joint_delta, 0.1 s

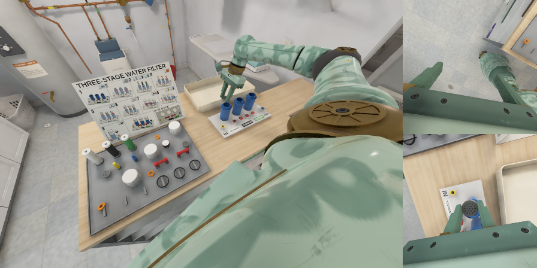R joints 66 82 -68 85 130 -95 -47, 414 -509 165, 6 26 -96, 97 -24 0, 32. L joints -17 87 46 115 160 -149 87, 317 466 334, 0 0 -100, 0 -100 0, 110. Torso joints 406. Base. Head -43 52. Camera 98 -52 575, 44 -42 -79, -69 -73 0

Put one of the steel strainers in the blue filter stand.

R485490498461491517460496 L500500500500500500500500 E500500
